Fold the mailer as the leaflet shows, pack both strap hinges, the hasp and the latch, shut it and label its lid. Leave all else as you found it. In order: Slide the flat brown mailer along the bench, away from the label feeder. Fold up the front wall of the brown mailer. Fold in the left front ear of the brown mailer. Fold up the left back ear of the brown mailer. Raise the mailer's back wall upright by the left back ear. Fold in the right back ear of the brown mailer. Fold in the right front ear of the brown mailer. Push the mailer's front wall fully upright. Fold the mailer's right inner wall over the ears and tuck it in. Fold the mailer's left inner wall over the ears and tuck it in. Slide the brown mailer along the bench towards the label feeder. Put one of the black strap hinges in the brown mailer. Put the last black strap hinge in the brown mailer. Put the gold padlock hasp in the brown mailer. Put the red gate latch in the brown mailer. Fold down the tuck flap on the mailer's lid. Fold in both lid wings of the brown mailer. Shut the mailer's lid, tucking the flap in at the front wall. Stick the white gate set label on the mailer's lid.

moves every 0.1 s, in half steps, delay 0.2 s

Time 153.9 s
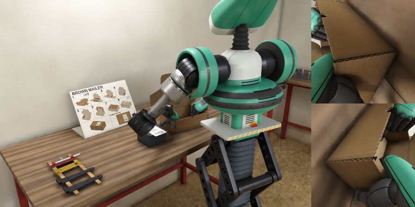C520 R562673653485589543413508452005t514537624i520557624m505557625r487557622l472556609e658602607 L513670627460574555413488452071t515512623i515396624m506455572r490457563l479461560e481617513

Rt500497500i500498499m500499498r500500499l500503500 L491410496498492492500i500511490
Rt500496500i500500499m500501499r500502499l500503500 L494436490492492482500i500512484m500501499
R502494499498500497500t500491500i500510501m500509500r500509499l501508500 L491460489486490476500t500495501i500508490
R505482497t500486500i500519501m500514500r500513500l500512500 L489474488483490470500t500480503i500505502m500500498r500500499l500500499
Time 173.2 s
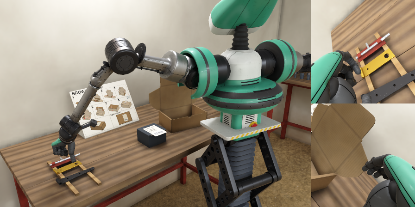C520 R589629663462590519419457540086t515496624i521598625m504597625r487598622l472599605e690577593 L403652502500600500565500424026t517482606i516424608m506457574r490460566l478461559e469540473

L506586499t500499500i500501500m500499500r500499500l501500500
L504578500t500501500m500500501r500500501
L504564500500500500500m500500501l500500501
L502550499
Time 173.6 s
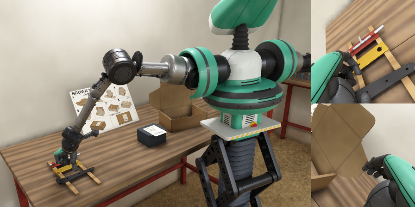C520 R589629663462590519419457540086t515496624i521598625m504597625r487598622l472599605e690577593 L404665502500600500565500424022t516479606i517427607m506456573r490460565l479461559e466550472

L500528500
hold
hold
hold
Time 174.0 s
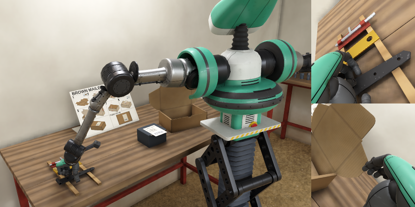C520 R589629663462590519419457540086t515496624i521598625m504597625r487598622l472599605e690577593 L404676502500600500565500424024t516481606i516426607m506456574r490460566l479461560e464559474

hold
Lt500498500i500503500
Lt501496500i501505500
hold
Li500505500
Lt500497500i499500500
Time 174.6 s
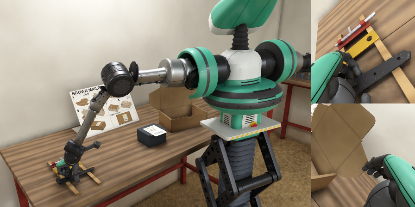C520 R589629663462590519419457540086t515496624i521598625m504597625r487598622l472599605e690577593 L404676502500600500565500424021t516479606i517429608m506456574r490460566l479461560e464559474

Lt500497500
Lt500497500i500498500
Lt500497500
Lt500501500i500501500
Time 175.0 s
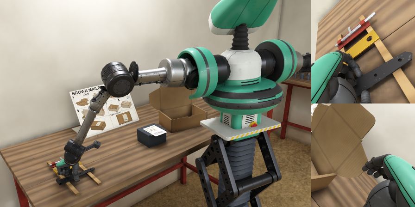C520 R589629663462590519419457540086t515496624i521598625m504597625r487598622l472599605e690577593 L404676502500600500565500424016t517475606i517430608m506456574r490460566l479461560e464559474

Lt500499499i500503499m500500499r500500499l500500499
Lt500496498i501506498m500500497r500500497l500500497
Lt501493498i502508497l501500497
Lm500500497r500500497
Lt501493498i501507498m500500497r500500497l501499498
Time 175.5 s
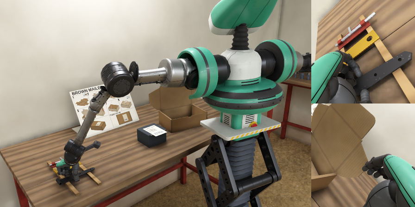C520 R589629663462590519419457540086t515496624i521598625m504597625r487598622l472599605e690577593 L404676502500600500565500424014t517473606i517432607m506456573r490460565l479461558e464559474

Lm500500497r500500497l500500498
Lm500500497r500500497l500500498
Lm500500497r500500497l500500498
L500496500t501492497i501508497m500500497l500499498
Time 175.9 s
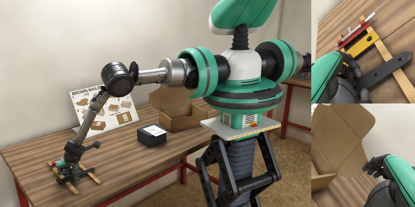C520 R589629663462590519419457540086t515496624i521598625m504597625r487598622l472599605e690577593 L404676502500600500565500424012t517472606i518433607m506456569r490460561l479460555e464559474

L500476500m500500497r500499497l500499498
L500450500t501491497i502509497m500500497l500499498
L500422500m500499498
L501402502i501509497r499499499l500499499
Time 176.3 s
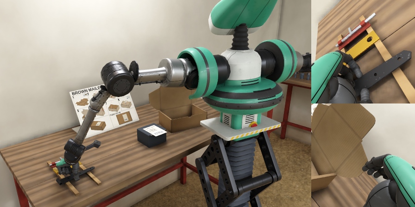C520 R589629663462590519419457540086t515496624i521598625m504597625r487598622l472599605e690577593 L404674502500600500565500424012t518472606i517433607m506456565r490460558l479460553e465557473

L504396507
L509404516500502500500
L522432540r500498499
L537462566502504499500
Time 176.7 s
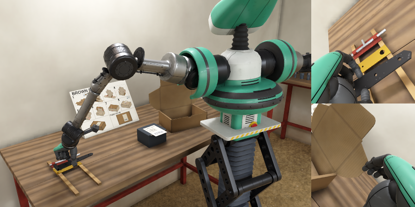C520 R589629663462590519419457540086t515496624i521598625m504597625r487598622l472599605e690577593 L404655503500600500565500424012t518472607i517434608m506455563r490459556l478458551e469541472

L548484586501506497500
L553494594499506498500
L555498595500504500500
L557498594500504500500
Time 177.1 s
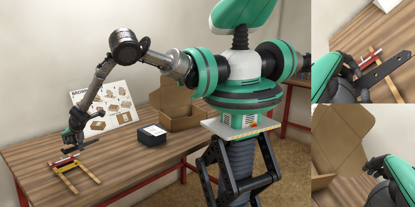C520 R589629663462590519419457540086t515496624i521598625m504597625r487598622l472599605e690577593 L411645515500600500563500423012t518472607i517434608m506455563r490457556l478458551e472532474

L557496594502504499500
L557496594502506499500
L557498594
L561498592500506500500
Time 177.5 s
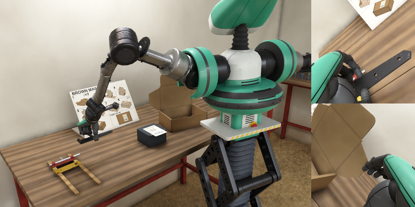C520 R589629663462590519419457540086t515496624i521598625m504597625r487598622l472599605e690577593 L423645536500600500561500421012t518472607i517434608m506455563r490457556l478458551e471532475

L564498590500506500500
L565498588501506502500
L567498587503506501500
L570496585502506499500
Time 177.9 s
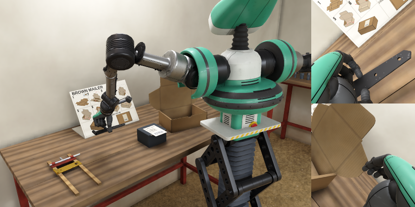C520 R589629663462590519419457540086t515496624i521598625m504597625r487598622l472599605e690577593 L436645556500600500557499418012t518472607i517434608m506455563r490457556l478458551e467538478

L573498581502506499500
L572498579500506500500
L572498579500506500500
L572498579502506499500
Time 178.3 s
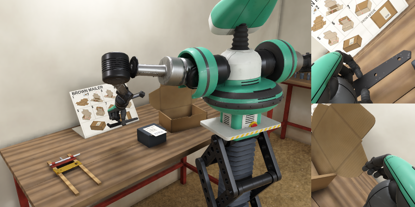C520 R589629663462590519419457540086t515496624i521598625m504597625r487598622l472599605e690577593 L451645575500600500554500416012t518472607i517434608m506455563r490457556l478458551e462554480

L573500581503506501500
L574500580501506502500e520624569
L577500581500508500500e525600582
L577498581502508499500e529582589
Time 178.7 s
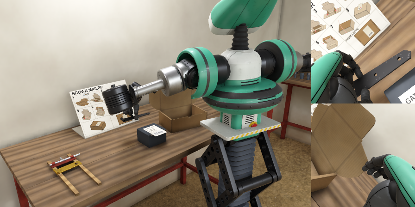C520 R589629663462590519419457540086t515496624i521598625m504597625r487598622l472599605e690577593 L467645592500600500549500413012t518472607i517434608m506455563r490457556l478458551e462585487

L579498580502506499500e535568591
L580500577500504500500
L583500571500504500500
L586502564502504499500
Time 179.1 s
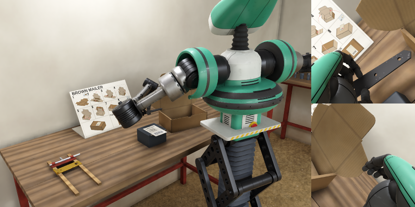C520 R589629663462590519419457540086t515496624i521598625m504597625r487598622l472599605e690577593 L484645610500600500545500410012t518472607i517434608m506455563r490457556l478458551e468604506

L592502559
L595502555
L597502551
L597504551e557510574
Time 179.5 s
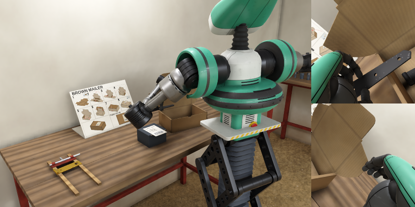C520 R589629663462590519419457540086t515496624i521598625m504597625r487598622l472599605e690577593 L503645625500600500542500409012t518472607i517434608m506455563r490457556l478458551e478612524

L594506550
L588512547
L565534535499500498500
L539558522
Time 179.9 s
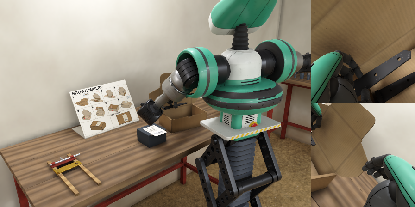C520 R589629663462590519419457540086t515496624i521598625m504597625r487598622l472599605e690576593 L523646636500600500542501409012t518472607i517434608m506455563r490457556l478458551e491615540

L517580509
L504590503
L499586498e509514488
L498572497
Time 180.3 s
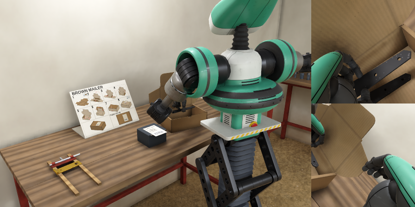C520 R589629663462590519419457540086t515496624i521598625m504597625r487598622l472599605e690576593 L534658642500600500542500409012t518472607i517434608m506455563r490457556l478458551e500618545

L498560497
L499546498
L499526498
L499510498
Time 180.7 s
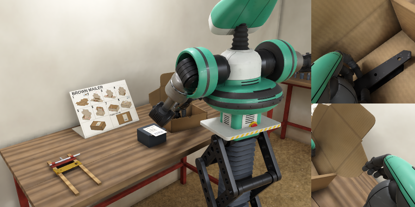C520 R589629663462590519419457540086t515496624i521598625m504597625r487598622l472599605e690577593 L533674642500600500542500409012t518472607i517434608m506455563r490457556l478458551e503621543

Lt500495498i501505498r500500501
Lt500496499i501503499m500500502r500501502l501501502
Lt500497499
Lt500499500i500502500m500500501r500500499l500500501
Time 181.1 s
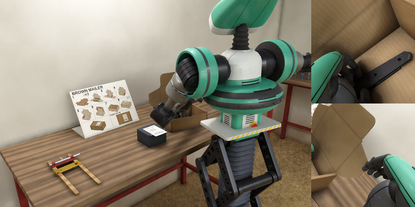C520 R589629663462590519419457540086t515496624i521598625m504597625r487598622l472599605e690576593 L534676642500600501542500409012t517472606i517434608m506455563r490457556l478458551e504621543

L496504497t500501501i500501500m500500499l500499499
L496496497t500502501i499500500m500500498
L499482498t500503500i500499499l500500499
L499458498t500503500i500498500
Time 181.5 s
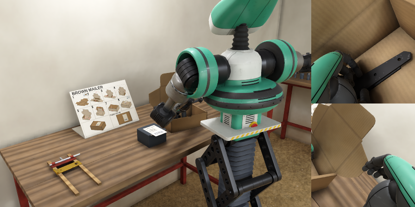C520 R589629663462590519419457540086t515496624i521598625m504597625r487598622l472599605e690577593 L534676642500600500542500409014t517472606i517432608m506455564r490457556l478458552e504621543

L499434498t499506501i499494500m500501502r500500502l500501501
L498416497t498509501i499491500m500501506r500501504l500500503e481482511
L495408496t499507501m500502507l501501503e477480513
L480420488m500500506r500502506l501503504e471484502
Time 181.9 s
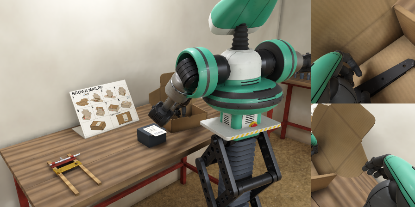C520 R589629663462590519419457540086t515496624i521598625m504597625r487598622l472599605e690577593 L534666642500600500542500409021t516478606i517428608m506456564r490458557l478459552e502620543

L463438479m500500505l501502503e465488487
L440460467m500499504r500501505l501501503e455490468
L426478457r500500502e445492451
L414492449r500500502l500500502e441492439
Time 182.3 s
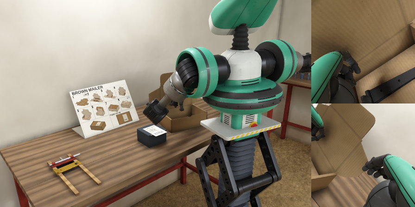C520 R589629663462590518419457540086t515496624i521598625m504597625r487598622l472599605e690577593 L528650638500600500542500409029t516483607i516422608m506457572r490460563l479461557e495617543

L407494449e441486432
L406496447501500502500e444480428
L408498446l500500501
L412500441498498501500
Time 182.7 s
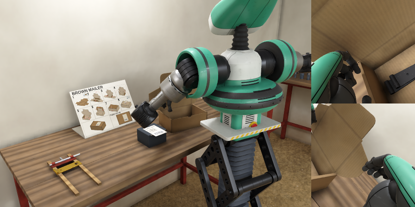C520 R589629663462590519419457540086t515496624i521598625m504597625r487598622l472599605e690577593 L509648627500600500542500409029t516483607i516422608m506456574r490460566l479461559e483615530

L415498438
L417500434500496500500
L420500430500494500500
L423502428500494500500
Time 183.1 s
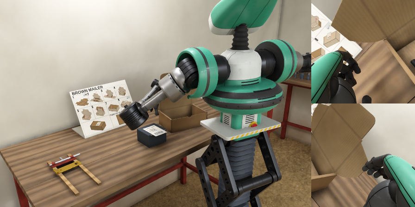C520 R589629663461590519419457540086t515496624i521598625m504597625r487598622l472599605e690577593 L490648614500600500543500410029t516483607i516422608m506456574r490460566l478461559e473609513

L423502428498494501500e466426423
L423502428498494501500
L423500428500494500500
L425502427500494500500
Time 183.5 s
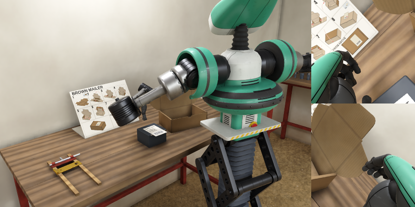C520 R589629663461590519419457540086t515496624i521598625m504597625r487598622l472599605e690577593 L473649599500600500548500412029t516483607i516422608m506456574r490460566l478461559e465596495

L425502427500494500500
L425502427498494501500
L423502428498494501500
L423504428500494500500
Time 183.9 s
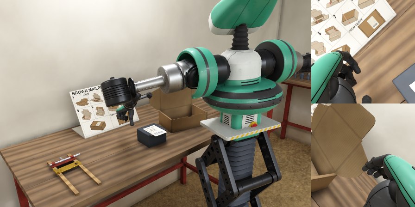C520 R589629663462590519419457540086t515496624i521598625m504597625r487598622l472599605e690577593 L456650583500600501552501415029t516483607i516422608m506456574r490460566l478461559e461573483

L423504428500494500500
L422502426499492498500
L422502426499492498500
L422502426500494500500
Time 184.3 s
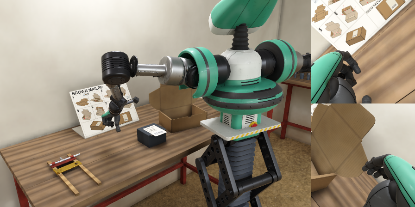C520 R589629663462590519419457540086t515496624i521598625m504597625r487598622l472599605e690577593 L440650567500600500556500417029t516483607i516422608m506456574r490460566l478461559e462551480

L422504426498494501500
L423504428498494501500
L423504428500494500500
L423504428500492500500
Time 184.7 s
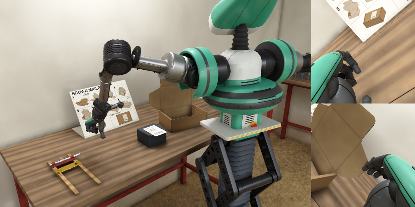C520 R589629663462590519419457540086t515496624i521598625m504597625r487598622l472599605e690577593 L423651550500600500560500420029t516483607i516422608m506456574r490460566l478461559e465542481

L423502428500492500500
L421502427500494500500
L421504427500494500500
L422504426498492501500
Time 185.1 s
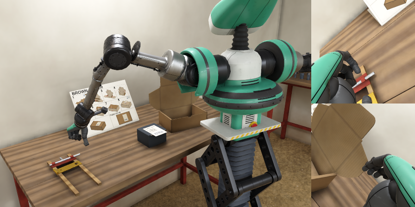C520 R589629663462590519419457540086t515496624i521598625m504597625r487598622l472599605e690577593 L406651535500600500564500423029t516483607i516422608m506456574r490460566l478461559e464538486

L430504432
L456502458500496500500
L485500485
hold
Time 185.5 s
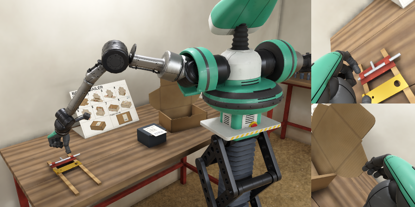C520 R589629663462590519419457540086t515496624i521598625m504597625r487598622l472599605e690577593 L390652520501600500567499426029t516483607i516422608m506456574r490460566l478461559e461543491

hold
hold
L502540499
L504578500
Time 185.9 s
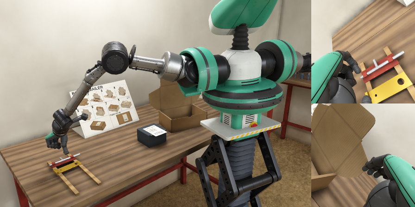C520 R589629663462590519419457540086t515496624i521598625m504597625r487598622l472599605e690577593 L390652519501600500568500427029t516483607i516422608m506456574r490460566l478461559e461544491

L504590500
L503578501501500502500
L503558501
L503540501
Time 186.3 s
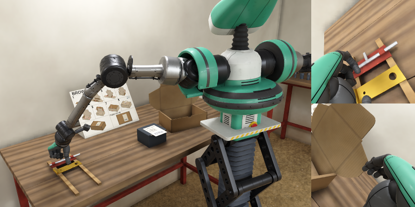C520 R589629663462590519419457540086t515496624i521598625m504597625r487598622l472599605e690577593 L391667520501600500568499426029t516483607i516422608m506456574r490460566l478461560e459555488

L500528500
L498516497
hold
hold
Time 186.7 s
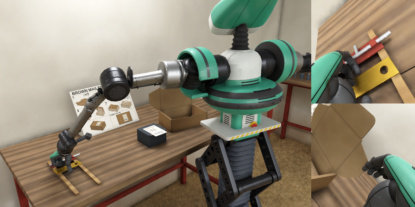C520 R589629663462590519419457540086t515496624i521598625m504597625r487598622l472599605e690577593 L391676519500600500568500426029t516483607i516422608m506456574r490460566l478461560e460566484

hold
Lt501494499i500505500
hold
hold
Li500505500
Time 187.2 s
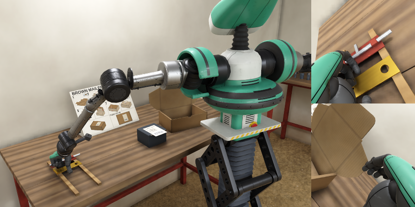C520 R589629663462590519419457540086t515496624i521598625m504597625r487598622l472599605e690577593 L391676519500600500568500426028t516482607i516423607m506456574r490460566l478461560e460567484

Lt500499500i500505500
Li500500501
Lt500502500i500501500
Lt500498499i501504498m500500498r500500498l501499499
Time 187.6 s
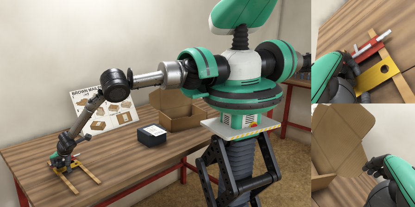C520 R589629663462590519419457540086t515496624i521598625m504597625r487598622l472599605e690577593 L391676519500600500568500426020t517478606i517429608m506456574r490460566l478461560e460567484

Lt500495499i501507497m500500497r500500497l501499497
Li501507497m500500497
Lt501492498i501508498m500500497r500500497l501500497
Lm500500497r500500497
Lm500500497r500500497l500500498
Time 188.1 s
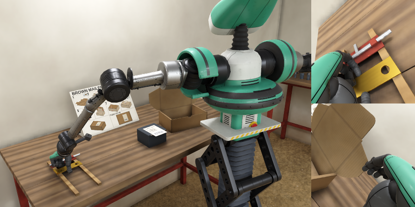C520 R589629663462590519419457540086t515496624i521598625m504597625r487598622l472599605e690577593 L391676519500600500568500426019t516478606i517431607m506456571r490460563l479460557e460567484

Lm500500497r500500497l500500498
Li501508497m500500497l500500498
L501494502t500492498i501510497m500500497r500499497l500499498
L499484503m500500497l500499498
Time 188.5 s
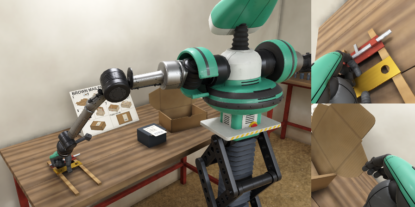C520 R589629663462590519419457540086t515496624i521598625m504597625r487598622l472599605e690577593 L391676519500600500568500426018t517476606i517431608m506456568r491460560l479461554e460567484

L499476503i502510496
L500472500m500499498r499499499l500499499
L502462499
L502434499
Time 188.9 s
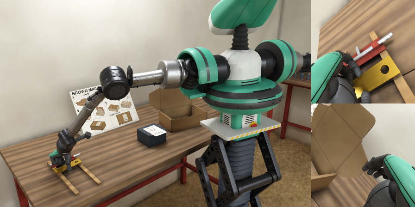C520 R589629663462590519419457540086t515496624i521598625m504597625r487598622l472599605e690577593 L391673520500600500568500426018t517476607i517432608m506456564r491459557l479460552e460564484

L501408502i501509497r500498499l500499499
L504398503
L516408512497502499500
L536434532497504499500
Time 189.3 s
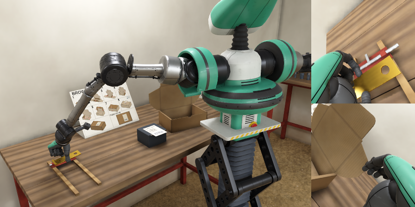C520 R589629663462590519419457540086t515496624i521598625m504597625r487598622l472599605e690577593 L391660520500600501568501427018t517477607i517432607m506455563r490458556l478458551e460551487

L554464552499506498500
L569486567500508500500
L576496574500508500500
L579496575500506500500
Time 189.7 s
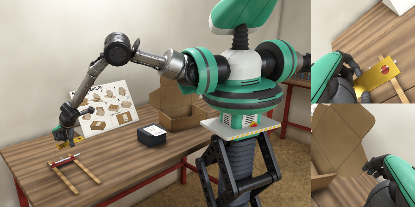C520 R589629663462590519419457540086t515496624i521598625m504597625r487598622l472599605e690577593 L398646526500600500566500425018t517477607i517432608m506455563r490457556l478458551e464535490

L579496575501506497500
L579498575501508497500
L577498576500508500500
L579498575500508500500t501491496
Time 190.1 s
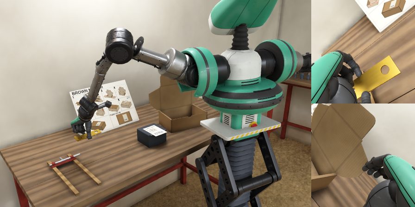C520 R589629663462590519419457540086t515496624i521598625m504597625r487598622l472599605e690577593 L414645542500600500563500422018t517477607i517432608m506455563r490457556l478458551e467533485

L578498574502506499500
L578498574502506499500
L577496576502508499500
L577498576500508500500
